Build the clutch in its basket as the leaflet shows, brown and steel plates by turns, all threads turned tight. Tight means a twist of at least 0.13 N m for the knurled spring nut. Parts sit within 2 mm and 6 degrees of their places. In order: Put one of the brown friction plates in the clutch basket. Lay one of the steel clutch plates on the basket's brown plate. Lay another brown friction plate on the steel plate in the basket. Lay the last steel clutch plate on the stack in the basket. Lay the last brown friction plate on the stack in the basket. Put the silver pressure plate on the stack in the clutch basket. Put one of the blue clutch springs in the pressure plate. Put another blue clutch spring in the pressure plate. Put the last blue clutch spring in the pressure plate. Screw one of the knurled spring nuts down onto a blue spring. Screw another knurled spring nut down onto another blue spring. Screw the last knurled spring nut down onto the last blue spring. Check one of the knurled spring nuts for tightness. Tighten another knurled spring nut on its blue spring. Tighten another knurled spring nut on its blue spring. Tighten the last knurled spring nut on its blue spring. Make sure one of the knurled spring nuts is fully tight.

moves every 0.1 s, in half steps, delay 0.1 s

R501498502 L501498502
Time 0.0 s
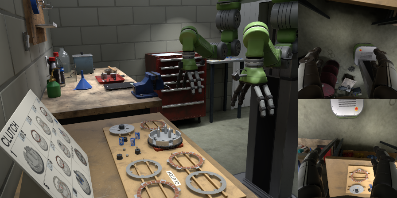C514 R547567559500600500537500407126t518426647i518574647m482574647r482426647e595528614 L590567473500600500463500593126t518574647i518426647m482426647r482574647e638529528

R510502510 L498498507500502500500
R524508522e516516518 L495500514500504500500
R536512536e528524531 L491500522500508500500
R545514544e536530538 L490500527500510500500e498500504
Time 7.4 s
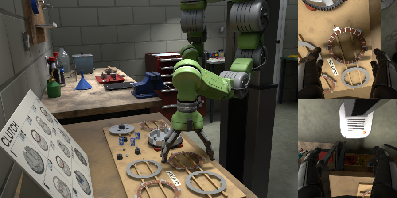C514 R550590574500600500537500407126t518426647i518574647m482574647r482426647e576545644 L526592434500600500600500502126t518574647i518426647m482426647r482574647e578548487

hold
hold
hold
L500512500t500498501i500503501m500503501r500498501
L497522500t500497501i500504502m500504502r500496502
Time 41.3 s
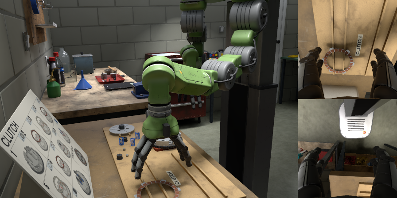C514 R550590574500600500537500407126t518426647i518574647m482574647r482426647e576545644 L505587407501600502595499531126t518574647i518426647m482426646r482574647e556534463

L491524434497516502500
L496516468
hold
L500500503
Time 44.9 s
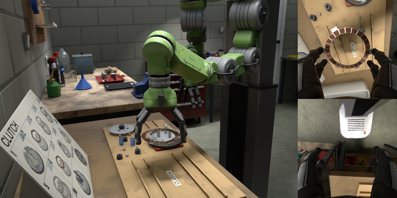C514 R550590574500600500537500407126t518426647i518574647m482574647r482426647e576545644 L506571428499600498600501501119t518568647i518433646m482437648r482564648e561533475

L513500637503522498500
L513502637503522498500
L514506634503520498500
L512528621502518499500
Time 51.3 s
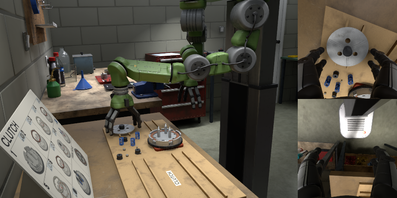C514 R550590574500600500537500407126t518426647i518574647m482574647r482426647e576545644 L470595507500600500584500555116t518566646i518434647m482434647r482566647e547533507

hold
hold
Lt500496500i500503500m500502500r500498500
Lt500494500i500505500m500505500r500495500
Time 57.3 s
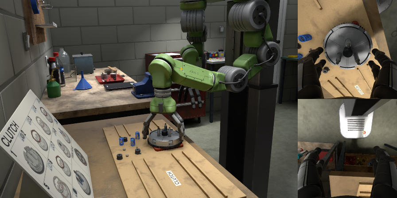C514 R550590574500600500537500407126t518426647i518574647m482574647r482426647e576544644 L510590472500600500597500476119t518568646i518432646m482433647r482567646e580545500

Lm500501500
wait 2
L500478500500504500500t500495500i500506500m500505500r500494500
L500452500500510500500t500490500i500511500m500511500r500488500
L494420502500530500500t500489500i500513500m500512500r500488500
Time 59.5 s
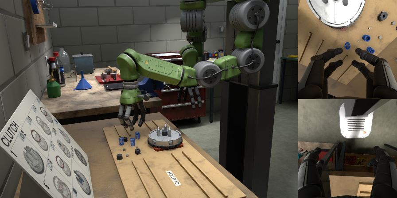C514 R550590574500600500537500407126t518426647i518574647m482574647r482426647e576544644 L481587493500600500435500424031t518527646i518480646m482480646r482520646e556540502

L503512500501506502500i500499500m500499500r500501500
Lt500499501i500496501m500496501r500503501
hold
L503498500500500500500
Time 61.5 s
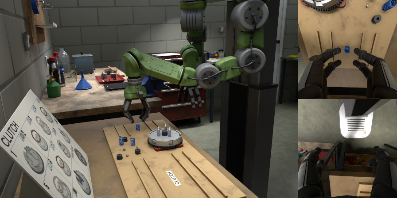C514 R550590574500600500537500407126t518426647i518574647m482574647r482426647e576544644 L484587514500600500404500471031t518523647i518476646m482476647r482523646e558543509

L500514507
hold
hold
hold
L501512502
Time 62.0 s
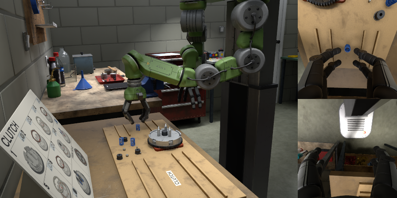C514 R550590574500600500537500407126t518426647i518574647m482574647r482426647e576544644 L484589516501600500404501470031t518523647i518476646m482476647r482523646e558544510

L500524503
L500528500
L502520499500502503500
L503512498
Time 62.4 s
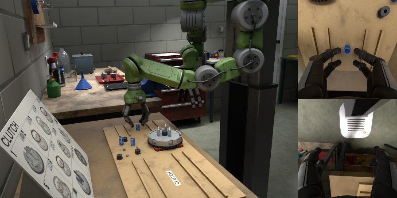C514 R550590574500600500537500407126t518426647i518574647m482574647r482426647e576544644 L483593516501600500404501471031t518523647i518476646m482476647r482523646e558545510

hold
hold
Lt500497500i500502500m500503500r500498500
Lt500491500i500508500m500508500r500492500
Lt500488500i500511500m500512500r500489500
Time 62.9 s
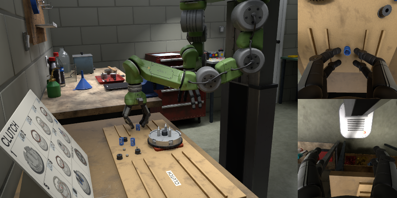C514 R550590574500600500537500407126t518426647i518574647m482574647r482426647e576544644 L483594516500600500404500471030t518523647i518476646m482476647r482523646e559546510

Lt500495500i500511500m500507500r500490500
Lt500496500i500505500m500506500r500495500
Lt500497499i500502499m500502499r500499499
Lt500494498i500503498m500504498r500497498
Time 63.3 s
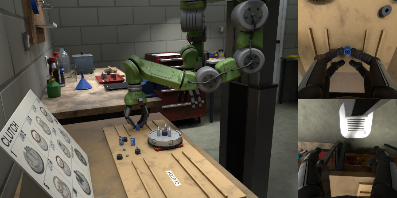C514 R550590574500600500537500407126t518426647i518574647m482574647r482426647e576544644 L483594516500600500404499471014t518515647i518485647m482486647r482513647e559546510

Li500504498
Lt500494498i500507498m500504499r500497499
hold
hold
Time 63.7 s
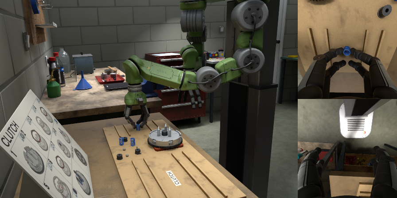C514 R550590574500600500537500407126t518426647i518574647m482574647r482426647e576544644 L483594516500600500404500471013t518513647i518484647m482490645r482510645e559546510

L504482499
L506464495
L519440481
L534424465
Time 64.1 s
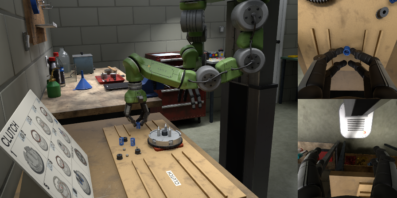C514 R550590574500600500537500407126t518426647i518574647m482574647r482426647e576544644 L484591516499600500404499471013t518513647i518484647m482492645r482509645e559545510

L547412453
L556416444
Re500502500 L568440433e554454483
Re500504500 L578470423e566474481
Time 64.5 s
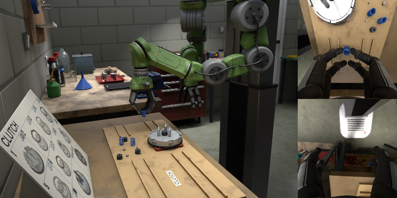C514 R550590574500600500537500407126t518426647i518574647m482574647r482426647e576544644 L492575507499600500404499471013t518513647i518484647m482492645r482509645e565538507

L583490417
L580502419
L559516439
L536530464
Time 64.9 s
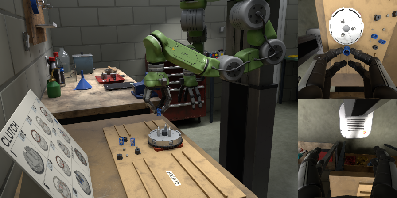C514 R550590574500600500537500407126t518426647i518574647m482574647r482426647e576545644 L507571491499600500404499471013t518513647i518484647m482492645r482509645e579535504

L515524487
L505510496
hold
hold
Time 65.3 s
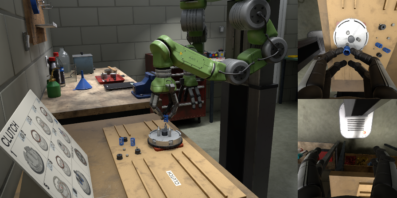C514 R550590574500600500537500407126t518426647i518574647m482574647r482426647e576545644 L512575487499600500404499471013t518513647i518484647m482492645r482509645e583538503

L500514500
L499530498
L499538498
L499536498
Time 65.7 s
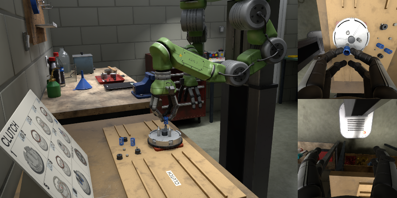C514 R550590574500600500537500407126t518426647i518574647m482574647r482426647e576545644 L512578487500600500404500471013t518513647i518484647m482492645r482509645e583541503

L500532500
L503526500t500497499i500506498
L503516500t500499500i500502500
Lt500501500i500499500m500499500r500501500
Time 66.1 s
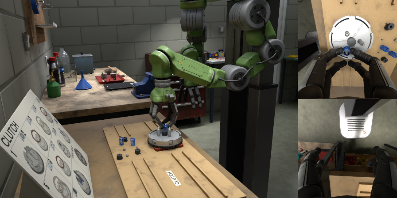C514 R550590574500600500537500407126t518426647i518574647m482574647r482426647e576545644 L511585486500600500404500471013t518513647i518484647m482492645r482509645e583545503

Lt500501500i500498500m500498500r500502500
Lt500502500i500498500m500497500r500503500
Lt500502500i500497500m500497500r500503500
Lt500506500i500495500m500492501r500506501
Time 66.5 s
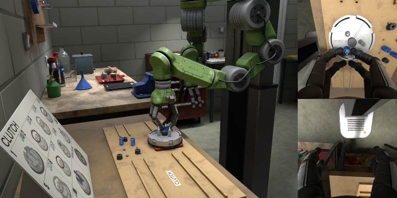C514 R550590574500600500537500407126t518426647i518574647m482574647r482426647e576545644 L511586487500600500404500471017t518515647i518482647m482490645r482511645e583546504

Lt500509499i500493499m500488501r500510501
Lt500507499i500496499m500489501r500510501
Lr500508501
Lt500501500m500496501
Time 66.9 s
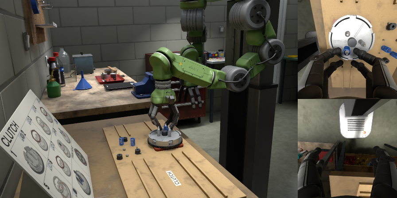C514 R550590574500600500537500407126t518426647i518574647m482574647r482426647e576545644 L511586487500600500404500471031t518523647i518476647m482480646r482519646e583546504

hold
hold
hold
L502478499
L496454498500494500500
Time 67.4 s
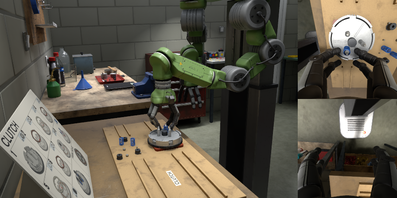C514 R550590574500600500537500407126t518426647i518574647m482574647r482426647e576545644 L511586487500600500404500471032t518524646i518476646m482476647r482523646e583546504

L475440496500470500500
L450442492502444499500
L424462484502422499500
L407486479500412500500
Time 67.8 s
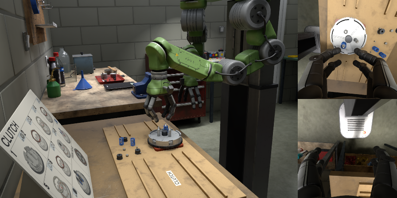C514 R551590574500600500537500407126t518426647i518574647m482574647r482426647e576545644 L507575486500600500412500453032t518524646i518476646m482476647r482523646e577537502

L402508478498408501500
L403520477498408501500
L408528476500406503500
L411536473500406503500
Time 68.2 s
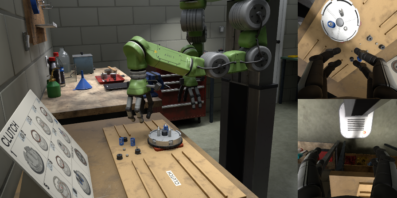C514 R550590574500600500537500407126t518426647i518574647m482574647r482426647e575545644 L487576482501600500457501410032t518524646i518476646m482476647r482523646e560530498

L418544476500410503500
L428548476497416502500
L451544484498438504500
L473536490498460504500
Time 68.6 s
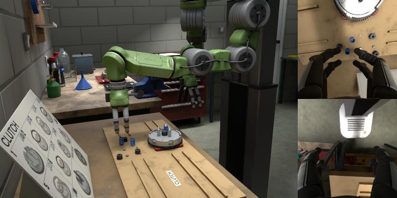C514 R550590574500600500537500407126t518426647i518574647m482574647r482426647e575545644 L470584477502600500520500402032t518524646i518476646m482476647r482523646e544526494

L491522494500480503500
hold
hold
L503500500
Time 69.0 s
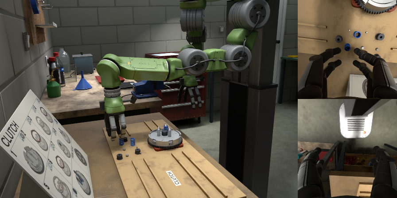C514 R550590574500600500537500407126t518426647i518574647m482574647r482426647e575545644 L466589475501600500538500407032t518524646i518476646m482476647r482523646e541526493

L503502500
L503514500
L504524499
L504526499
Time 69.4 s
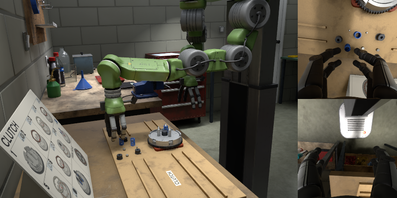C514 R550590574500600500537500407126t518426647i518574647m482574647r482426647e576545644 L466590475500600500537500407032t518524646i518476646m482476647r482523646e541527493

L504520499
L503512500
hold
hold
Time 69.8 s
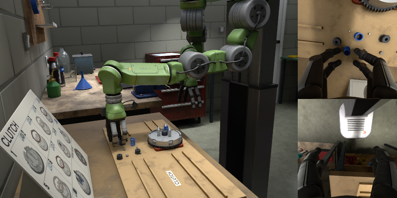C514 R550590574500600500537500407126t518426647i518574647m482574647r482426647e576545644 L466595475500600500537500407032t518524646i518476646m482476647r482523646e541529493

Lt500497500i500502500m500503500r500498500
Lt500492500i500508500m500509500r500493500
Lt500488500i500511500m500512500r500489500
Lt500493500i500511500m500506499r500490500
Lt500495500i500505500m500506499r500496500
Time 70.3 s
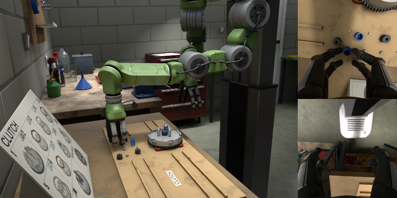C514 R550590574500600500537500407126t518426647i518574647m482574647r482426647e576545644 L466595475500600500537500407019t518517647i518482646m482483647r482518646e541529493

Lt500499499i500502499m500502499
Lt500495498i500505498m500505499r500497499
hold
Lm500504499
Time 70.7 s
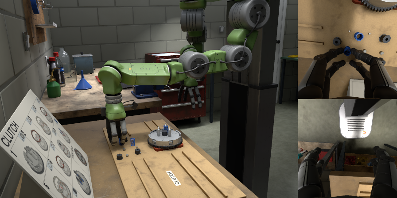C514 R550590574500600500537500407126t518426647i518574647m482574647r482426647e576545644 L466595475500600500537500407014t518514647i518484647m482489646r482513646e541529493

Li500506498r500498499
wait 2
L503482500
L504460499
L509430498
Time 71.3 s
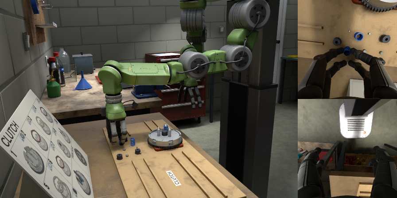C514 R550590574500600500537500407126t518426647i518574647m482574647r482426647e576545644 L466594475500600500537500407014t518514646i518484647m482492645r482510645e541528493

L519410499
L539404499
L562418497500500500500
L590450494e572504510
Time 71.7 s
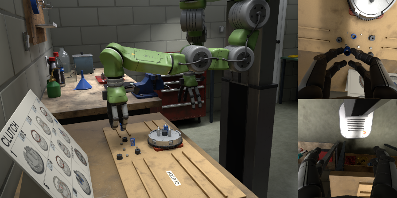C514 R550590574500600500537500407126t518426647i518574647m482574647r482426647e576545644 L470577475499600500537500407014t518514646i518484647m482492645r482510645e545522494

L610480494e585530512
Re500496500 L620498494e592546514
L614504493e585542514
Re500496500 L582518494e561540512
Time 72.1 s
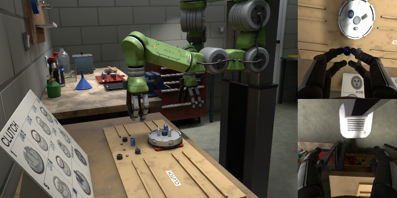C514 R550590574500600500537500407126t518426647i518574647m482574647r482426647e576545644 L490571474499600500537500407014t518514646i518484647m482492645r482510645e562527496

L548532497e533536508
Re500500500 L519526499e512526503
hold
hold
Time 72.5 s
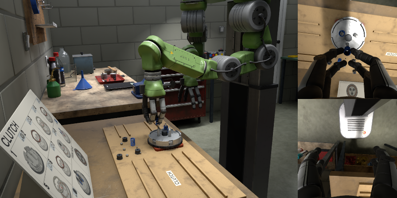C514 R550590574500600500537500407126t518426647i518574647m482574647r482426647e576545644 L502575473499600500537500407014t518514646i518484647m482492645r482510645e572535498

hold
L503514500
L501528502
L501538502
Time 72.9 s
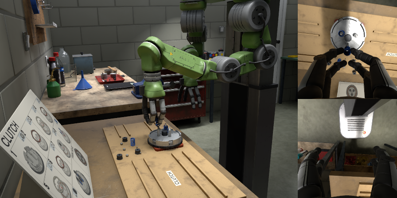C514 R550590574500600500537500407126t518426647i518574647m482574647r482426647e576545644 L502576473500600500537500407014t518514646i518484647m482492645r482510645e572535498

L500536500
L502534499
L502526499t500497499i500505498
L501516502t500499500i500501500
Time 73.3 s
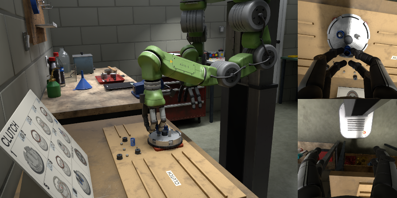C514 R550590574500600500537500407126t518426647i518574647m482574647r482426647e576545644 L502584473500600500537500407014t518514646i518484647m482492645r482510645e572540498

Lt500501500i500499500m500499500r500501500
Lt500501500i500498500m500498500r500502500
Lt500502500i500498500m500497500r500503500
Lt500502500i500497500m500497500r500503500
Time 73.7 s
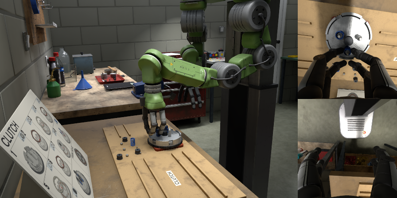C514 R550590574500600500537500407126t518426647i518574647m482574647r482426647e576545644 L502586473500600500537500407016t518515647i518483647m482491645r482511645e572541498

Lt500506500i500494500m500492501r500507501
Lt500507500i500494500m500488501r500510501
Lm500489501r500509501
hold
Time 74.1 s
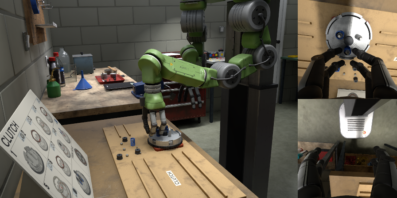C514 R550590574500600500537500407126t518426647i518574647m482574647r482426647e576545644 L502586473500600500537500407026t518521647i518478647m482484646r482517645e572541498

Lr500503501
Lr500502501
hold
Lm500499500r500501500
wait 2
L502478499
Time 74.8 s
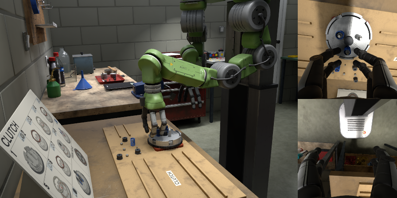C514 R550590574500600500537500407126t518426647i518574647m482574647r482426647e576545644 L502586473500600500537500407031t518523647i518476647m482477646r482524647e573541498

L499456498500494500500
L479448495500470500500
L458458494500446500500
L436484490500426500500
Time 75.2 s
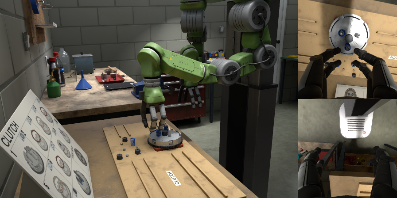C514 R550590574500600500537500407126t518426647i518574647m482574647r482426647e576545644 L500579473500600500545500411031t518523647i518476647m482476646r482524647e570536498

L426514490500414500500
L428542490500412500500
L438552493498420501500
L459550495500442503500
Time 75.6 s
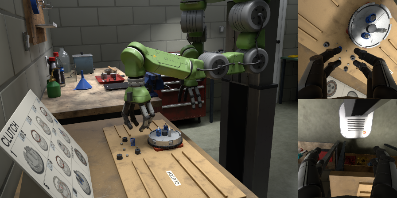C514 R550590574500600500537500407126t518426647i518574647m482574647r482426647e576545644 L486581471501600500586499449031t518523647i518476647m482476646r482524647e558531494

L482538499500464503500
L497522500500482503500
L500508500
hold
